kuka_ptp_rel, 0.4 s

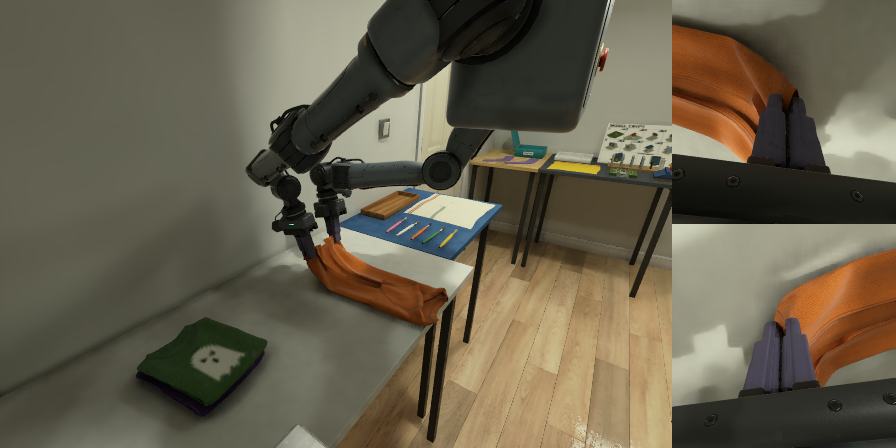R joints 20 -10 -10 66 14 -102 -92, 484 -98 931, -26 9 -96, -97 -3 25, 6. L joints 55 -2 -63 30 -82 -29 24, 482 33 931, -25 -10 -96, 97 0 -25, 7. Torso joints 715. Base. Camera -101 665 1393, 56 -73 -40, -80 -60 -3

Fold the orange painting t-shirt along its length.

R: PTP_REL {A1 -5.52, A2 0.65, A3 -0.63, A4 13.68, A5 0.67, A6 -7.29, A7 -0.45}
R: GRIP(7.5)
L: PTP_REL {A1 2.89, A2 11.07, A3 -12.39, A4 26.59, A5 -1.62, A6 12.72, A7 19.07}
L: GRIP(7.2)
